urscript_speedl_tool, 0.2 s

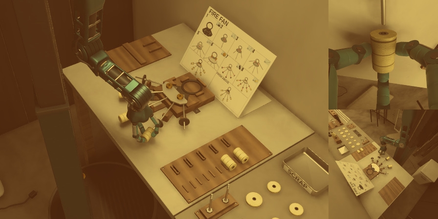R -52 1272 1112, 21 97 -11, 48 -21 -85, 34, tips 0 -25 152, 22 13 152, -22 13 152. Base. Camera 1324, 1 71 70, 100 -1 0

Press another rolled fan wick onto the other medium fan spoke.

speedl(in_tool([-0.003, -0.004, 0.012, -0.01, 0.04, -0.04]), a=5)
rq_move(221)
set_thumb([0.000, 0.000, 0.000])
set_index([0.000, 0.000, 0.000])
set_middle([0.000, 0.000, 0.000])
set_base([0.000, 0.000, 0.00])
